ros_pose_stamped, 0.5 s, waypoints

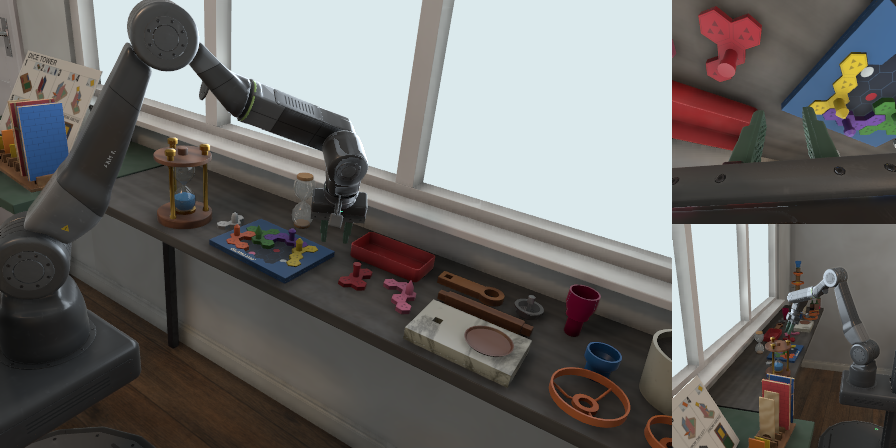R 551 -295 88, 32 23 -92, -57 82 0, 36. Base. Camera -320 -842 604, 77 48 -43, 57 -82 9
pose: {position: {x: 0.5512, y: -0.2950, z: 0.0881}, orientation: {x: -0.291, y: 0.935, z: 0.062, w: 0.191}}
gripper: {position: 0.0360}
base: {forward: 0.0000, left: 0.0000, turn_left: 0.000}

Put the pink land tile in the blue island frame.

pose: {position: {x: 0.5574, y: -0.4796, z: 0.0763}, orientation: {x: -0.441, y: 0.880, z: 0.079, w: 0.159}}
